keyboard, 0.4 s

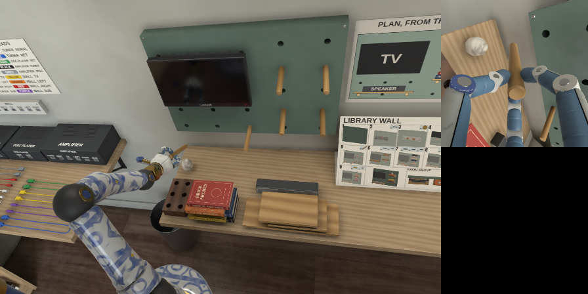R -382 961 870, 16 52 84, 77 -60 22, 13, tips 0 -14 145, 15 8 145, -11 7 145. Base. Camera 1186, -13 73 67, 98 18 0

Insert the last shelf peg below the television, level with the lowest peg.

> d6 f16 w16 i22 e4 j8 x13
